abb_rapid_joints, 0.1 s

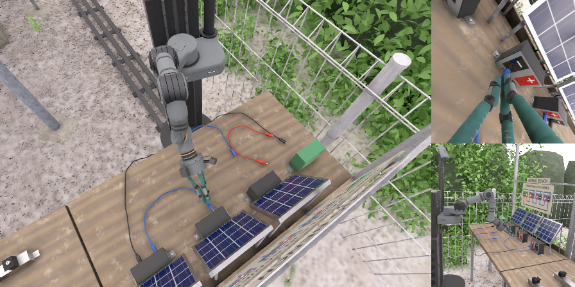R joints 45 -40 57 122 5 -61 96, 702 -104 55, 79 10 -61, 57 26 78, 9. Torso joints 803. Base. Camera 964 -211 1093, -43 20 -88, 34 94 4
MoveAbsJ [44.5,-40.1,57.0,122.3,4.7,-60.8,95.9], vmax, fine, tool0;
g_MoveTo 9.2;
Set_torso [802.7];
Set_base [0.0,0.0,0.0];

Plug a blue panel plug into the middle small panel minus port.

MoveAbsJ [43.8,-39.6,57.3,120.9,4.4,-59.4,95.7], vmax, fine, tool0;
g_MoveTo 0.0;
Set_base [0.1,0.0,0.0];
